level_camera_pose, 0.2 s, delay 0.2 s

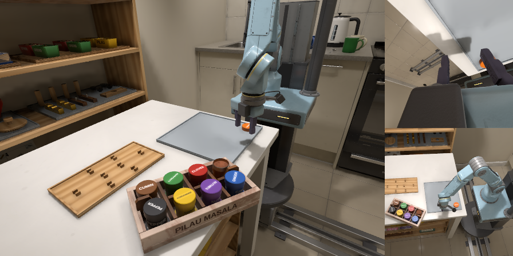R 171 319 598, 3 100 1, -51 1 86, 54. Base. Camera 400, -2 46 89, 100 3 0
R543580399503600501449501586054 B500500500

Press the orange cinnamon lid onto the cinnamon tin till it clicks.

R550586424501600500478501597054
